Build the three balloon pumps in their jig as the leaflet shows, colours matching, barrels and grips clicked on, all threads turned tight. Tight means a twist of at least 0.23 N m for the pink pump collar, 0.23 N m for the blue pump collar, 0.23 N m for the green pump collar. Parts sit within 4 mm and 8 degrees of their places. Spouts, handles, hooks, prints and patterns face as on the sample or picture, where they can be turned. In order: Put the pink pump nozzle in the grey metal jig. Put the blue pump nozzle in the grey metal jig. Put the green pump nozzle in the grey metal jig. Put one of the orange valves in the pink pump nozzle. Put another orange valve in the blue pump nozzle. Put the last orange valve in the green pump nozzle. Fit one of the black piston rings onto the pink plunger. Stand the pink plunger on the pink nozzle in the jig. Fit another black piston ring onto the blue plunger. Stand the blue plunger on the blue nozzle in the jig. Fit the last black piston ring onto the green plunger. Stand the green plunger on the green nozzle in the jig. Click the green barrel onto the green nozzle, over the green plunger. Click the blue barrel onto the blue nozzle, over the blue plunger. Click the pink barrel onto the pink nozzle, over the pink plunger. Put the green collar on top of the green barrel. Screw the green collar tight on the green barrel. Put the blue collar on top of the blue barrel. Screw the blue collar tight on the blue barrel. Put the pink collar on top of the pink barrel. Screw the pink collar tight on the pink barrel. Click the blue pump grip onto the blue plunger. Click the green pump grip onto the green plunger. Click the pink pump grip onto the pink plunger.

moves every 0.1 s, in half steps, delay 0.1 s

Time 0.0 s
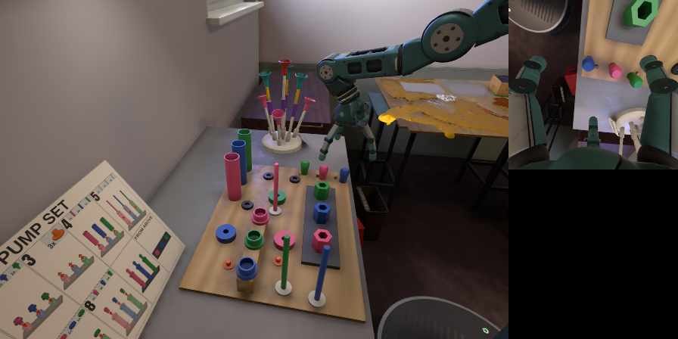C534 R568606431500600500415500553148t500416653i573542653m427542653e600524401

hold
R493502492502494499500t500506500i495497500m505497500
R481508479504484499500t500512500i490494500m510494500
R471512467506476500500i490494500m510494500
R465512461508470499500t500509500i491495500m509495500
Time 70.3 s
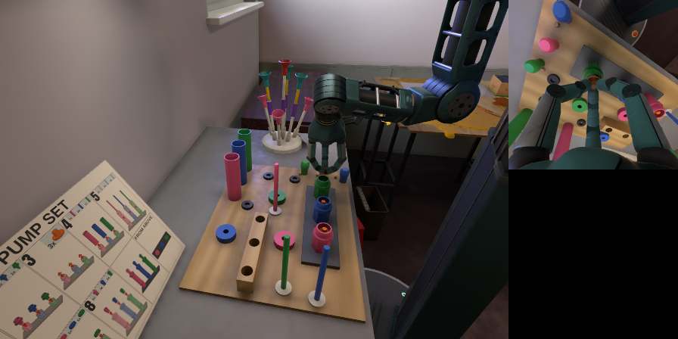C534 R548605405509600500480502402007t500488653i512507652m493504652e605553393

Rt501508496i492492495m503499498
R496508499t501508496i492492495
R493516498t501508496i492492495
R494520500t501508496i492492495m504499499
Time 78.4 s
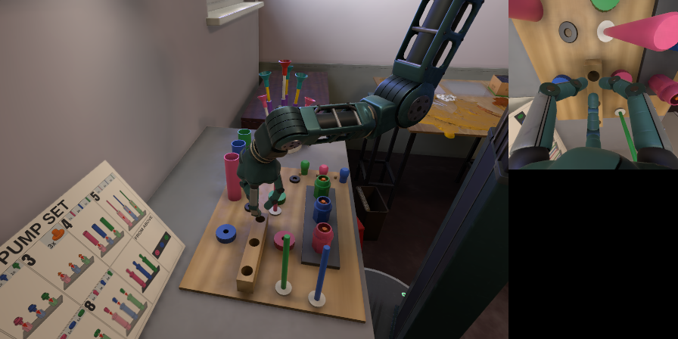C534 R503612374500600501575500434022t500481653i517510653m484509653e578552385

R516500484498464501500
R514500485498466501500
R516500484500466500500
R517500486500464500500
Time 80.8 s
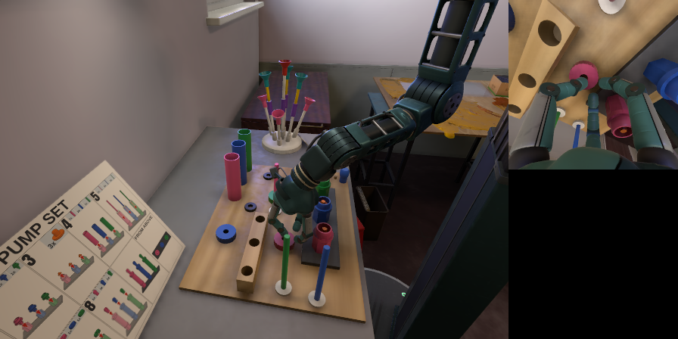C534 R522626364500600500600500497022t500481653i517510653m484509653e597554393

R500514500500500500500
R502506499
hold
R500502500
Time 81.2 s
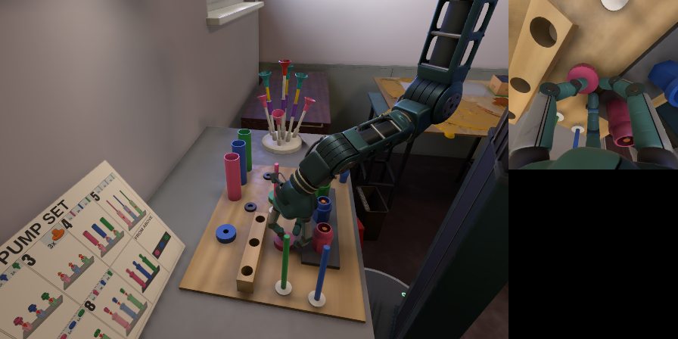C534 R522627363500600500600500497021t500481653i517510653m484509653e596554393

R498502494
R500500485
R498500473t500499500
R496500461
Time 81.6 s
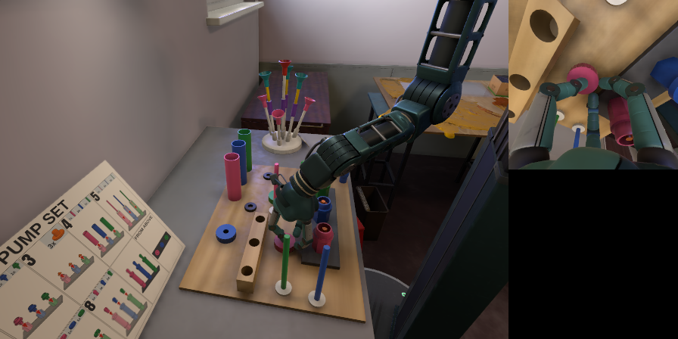C534 R522628362500600500600500497021t500481653i517510653m484509653e596554393

R496500453
R497500451
R495500451
R497500457
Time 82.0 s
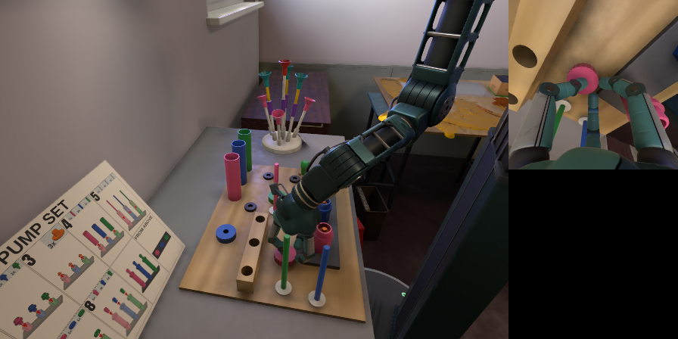C534 R522628351500600500600500497022t500481652i517510653m484509653e591554390

R497500470
R498498480
R499492492
R501486497
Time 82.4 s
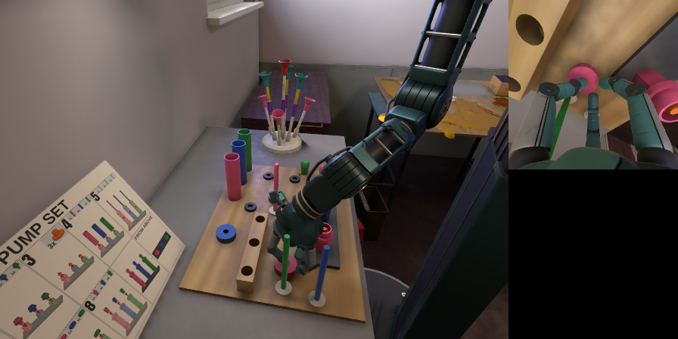C534 R521627345500600500600500497022t500481653i517510653m484509653e588554386

R500488500
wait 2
R500500500
R500498500t500498500i502501500m498501500
R501484502499504504500t500492500i507504500m493504500
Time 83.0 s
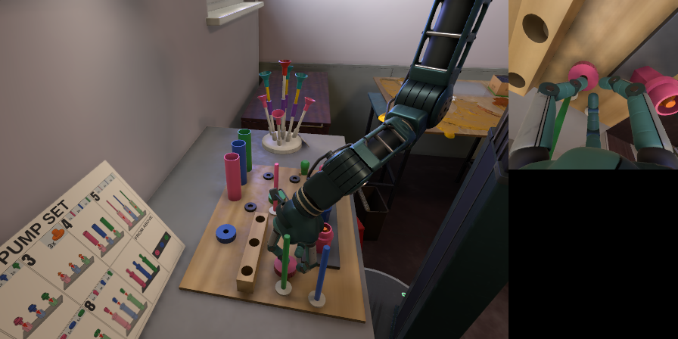C534 R521625345500600500600500497022t500481653i517510653m484509653e588554386

R499468504497508509500t500487500i511506500m489507500
R496454514494512514500
R489446526493516519500t500494500
R480452544492520521500
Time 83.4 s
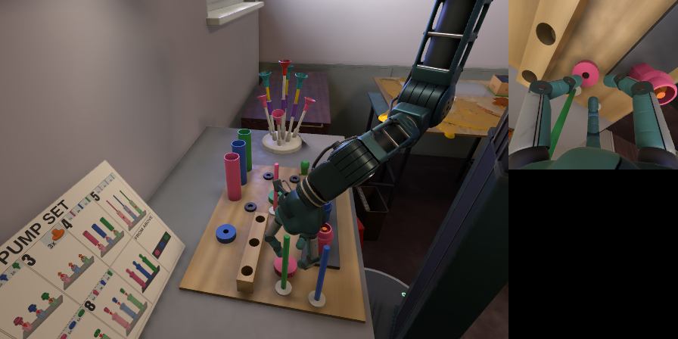C534 R520618347492600497599508490045t500468653i526515653m474515653e593554391

R473464555490522522500
R469480562488522523500
R468490565488520523500
R475496552491516518500
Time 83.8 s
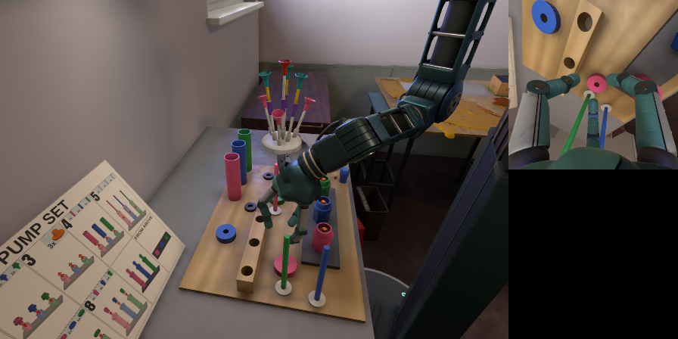C534 R514611357477597492595520475047t500468653i528516653m472516653e599554395

R483498533495512510500
R492500515497506505500
hold
hold
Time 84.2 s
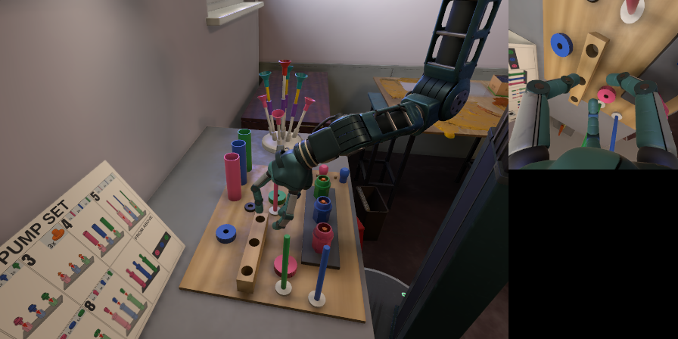C534 R510610365468594489590527466048t500468653i528516653m472516653e602554396

R500500500
Ri501500500
Rt500492502i507504502m493504502
Rt500476504i521512504m479512504
Rt500459502i536521502m464521502
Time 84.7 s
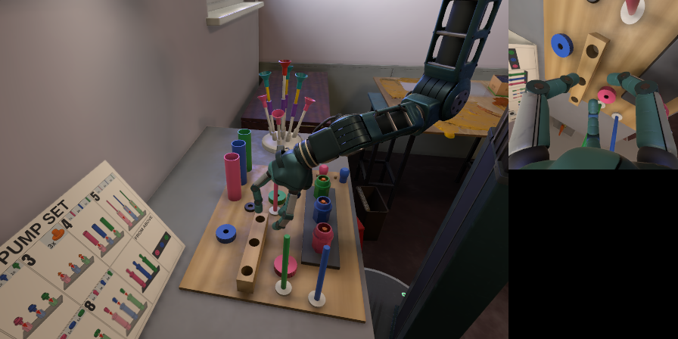C534 R510610365467594489590527466055t500464654i531518654m469518654e603554396

Rt500459499i538522498m462522498
Rt500473497i527516496m473516496
Rt500484496m486508496
Ri505503498
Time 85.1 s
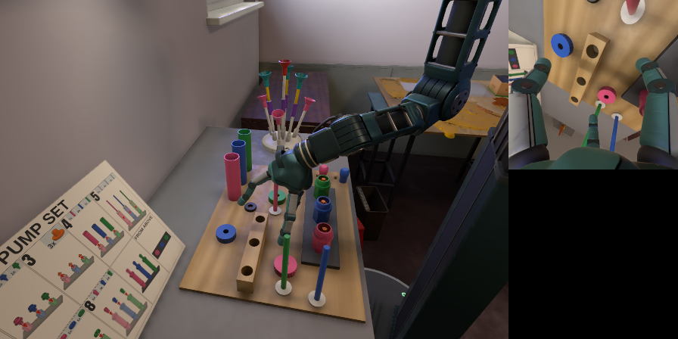C534 R510610365468594489590527466148t500419654i571541653m429541653e603554396

hold
Rt500499500
R500498500t500507500i498499500m502499500
R501484502t500514500i493496500m507496500
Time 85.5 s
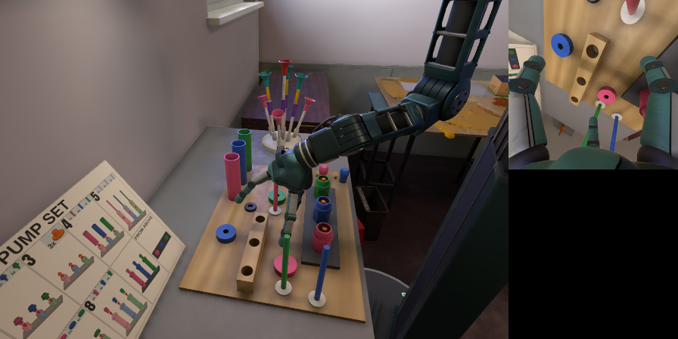C534 R510610365467594489590527466148t500415652i573542653m427542653e603554396

R501464504i490494500m510494500
R500440513t500509500i491495500m509495500
R500420525t500506500i491495500m509495500
R502418547t500505500i491495500m509495500
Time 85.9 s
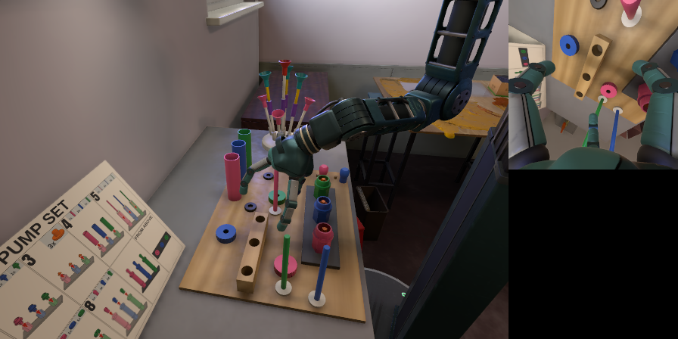C534 R510600367467594489590527466127t500429653i562536653m438536653e603553397

R503428568t500505500i491495500m509495500
R503450583499506496500t500505500i491495500m509495500
R502468585498514494500t500506500i491495500m509495500
R502486579497522490500t500507500i491495500m509495500
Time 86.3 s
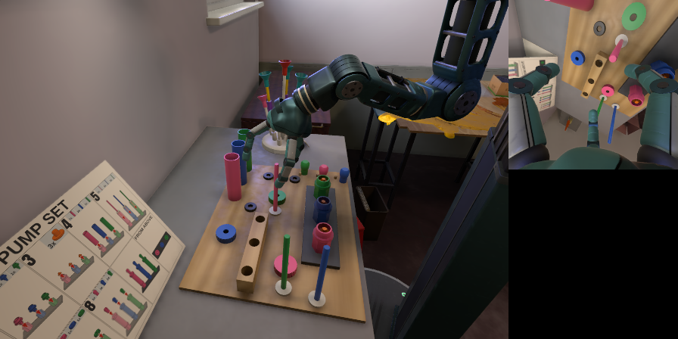C534 R510587382469594489589525463106t500436653i552530653m448530653e607553395

R500496571496530487500t500508500i490494500m510494500
R500502565497532484500t500508500i490494499m510494499
R500504565497534484500t500508500i490494495m510494495
R500508565497534484500t500508500i490494490m510494490
